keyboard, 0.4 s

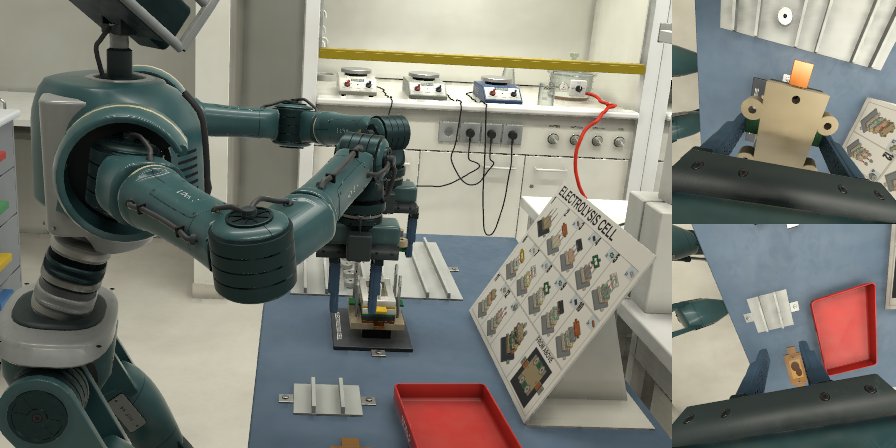R 48 449 1114, 0 100 0, 100 0 3, 42. L 103 479 1455, -1 100 0, 100 1 4, 95. Base. Camera 619, 2 29 96, 100 -5 0

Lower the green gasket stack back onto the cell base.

R> s4 L> d1 f9 s40 x10
